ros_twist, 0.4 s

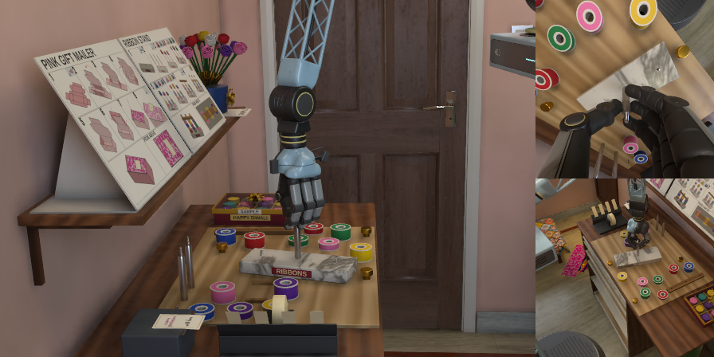R 676 21 143, 0 1 -100, -50 87 0, 11, tips 0 -16 175, 30 9 175, 0 18 179, -30 9 175. Camera 799 1703 680, -3 -97 -25, -100 5 -4

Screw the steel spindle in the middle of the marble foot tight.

twist: {linear: {x: -0.002, y: 0.000, z: -0.002}, angular: {x: 0.00, y: 0.00, z: -1.94}}
gripper: {position: 0.000}
thumb: {thumb_x: 0.000, thumb_y: -0.007, thumb_z: 0.001}
index: {index_x: 0.000, index_y: 0.002, index_z: 0.003}
middle: {middle_x: 0.000, middle_y: 0.004, middle_z: 0.003}
ring: {ring_x: 0.000, ring_y: 0.001, ring_z: 0.003}
